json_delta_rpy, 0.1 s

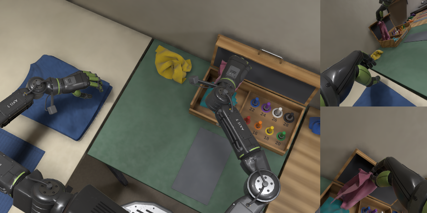R 728 -77 1093, 47 -2 -88, 88 -3 47, 0, tips 17 46 122, 21 60 125, 4 49 125, -12 49 122, -27 52 109. L 457 364 983, 22 -39 -89, -73 54 -42, 36, tips 15 -21 124, 21 -72 126, 4 -72 125, -12 -73 121, -28 -75 109. Base. Camera 84 -174 2371, 29 19 -94, 45 -89 -4

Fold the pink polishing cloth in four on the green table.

{"right": {"position": {"x": -1.9, "y": -0.4, "z": -4.8}, "rotation": {"roll": 0.2, "pitch": 0.0, "yaw": 1.3}}}
